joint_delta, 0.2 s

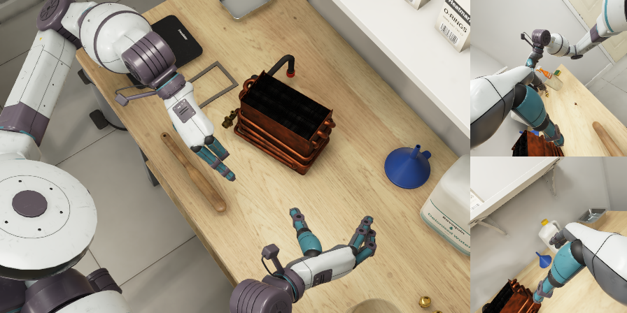R joints 79 62 0 139 -121 90 -65, 632 -293 292, 60 66 -45, 72 -69 -5, 119, tips 21 -14 152, 30 130 154, 6 130 155. L joints 123 46 -52 127 106 -62 -12, 534 -24 259, 25 -33 -91, 9 94 -32, 84, tips 21 14 152, 22 -125 154, 8 -55 93. Torso joints 286. Camera 265 -552 1464, 23 37 -90, 82 -57 -3

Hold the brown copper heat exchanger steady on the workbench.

R500500501500501500500500 L533478465490536526374499t500500500i500496498m500500500
